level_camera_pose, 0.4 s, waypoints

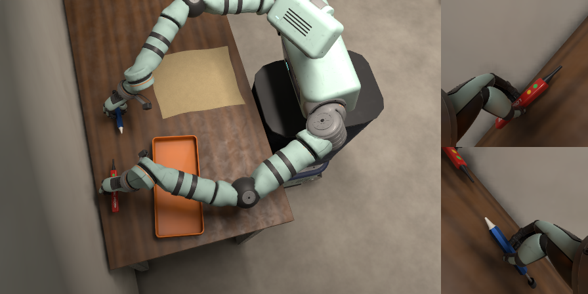R -235 1200 550, 0 100 0, -95 0 -32, 16, tips 13 23 105, 18 53 105, 4 52 106. L -221 1189 287, -10 99 -1, 98 10 17, 16, tips 13 -24 104, 18 -52 105, 4 -53 105. Base. Camera 1234, 9 93 35, 100 -9 0
R441800388500600500405500468016t500500500i500500500m500500500 L445797322490599499598510517016t500500500i500500500m500500500 B500500500

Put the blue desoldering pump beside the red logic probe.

R450795390500600500405500469000t503524492i499483494m500493496 L457789329490600499599510511000t502480492i499513495m500507498
